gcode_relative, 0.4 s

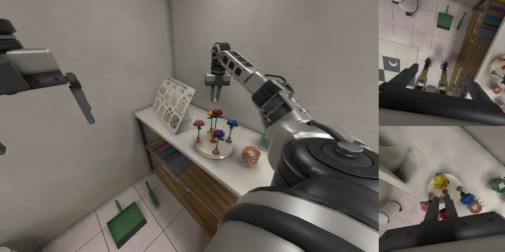R 437 -580 250, 0 0 -100, -69 -72 0, 16. L 404 -14 370, 0 0 -100, 0 -100 0, 110. Base. Head -45 35. Camera 102 -62 503, 58 -58 -57, -71 -71 0

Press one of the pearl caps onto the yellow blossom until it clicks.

T1 G91 G1 X4.9 Y-0.9 Z-33.5 A0.0 B0.2 C-0.5 S0.4
